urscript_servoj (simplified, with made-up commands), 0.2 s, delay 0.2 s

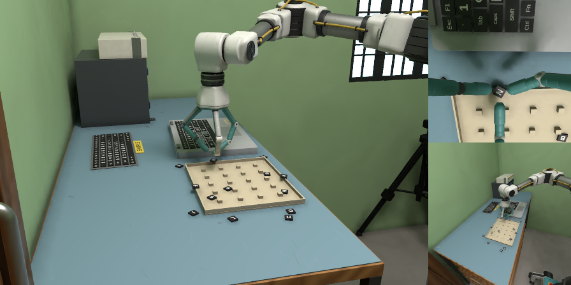R joints 108 52 -108 107 95 -80 -96, 596 -272 14, 0 -1 -100, -86 51 0, 23, tips 0 -18 168, 16 9 167, -15 9 167. Torso joints 282. Base. Camera 796 733 415, -19 -93 -33, -98 20 0
servoj([1.8849, 0.9111, -1.8895, 1.8682, 1.6505, -1.4019, -1.6799])
rq_move(221)
set_thumb([0.000, -0.018, 0.168])
set_index([0.016, 0.009, 0.167])
set_middle([-0.015, 0.009, 0.167])
set_torso([0.282])
set_base([0.000, 0.000, 0.0000])

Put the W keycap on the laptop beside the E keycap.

servoj([1.8507, 0.9061, -1.8942, 1.8700, 1.6255, -1.3678, -1.6687])
set_index([0.016, 0.009, 0.168])
set_middle([-0.015, 0.009, 0.168])
